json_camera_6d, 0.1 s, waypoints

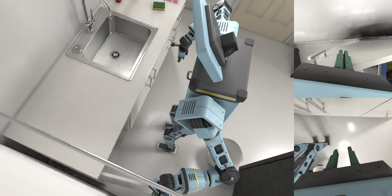R 260 -317 1723, -10 43 90, 14 -89 44, 30. L 42 547 1210, -28 61 74, -77 -61 22, 4. Base. Camera 2173, 7 -43 -90
{"right": {"position": [0.260, -0.317, 1.723], "rotation": [-0.986, -0.167, -0.026, 0.139, -0.888, 0.438], "gripper": 0.030}, "left": {"position": [0.042, 0.547, 1.210], "rotation": [-0.581, 0.507, -0.636, -0.766, -0.606, 0.216], "gripper": 0.004}, "base": [0.000, 0.000, 0.000]}

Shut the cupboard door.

{"right": {"position": [0.259, -0.317, 1.722], "rotation": [-0.984, -0.174, -0.041, 0.139, -0.889, 0.437], "gripper": 0.030}, "left": {"position": [0.055, 0.495, 1.236], "rotation": [-0.680, 0.464, -0.568, -0.682, -0.684, 0.259], "gripper": 0.007}, "base": [0.000, 0.000, 0.000]}
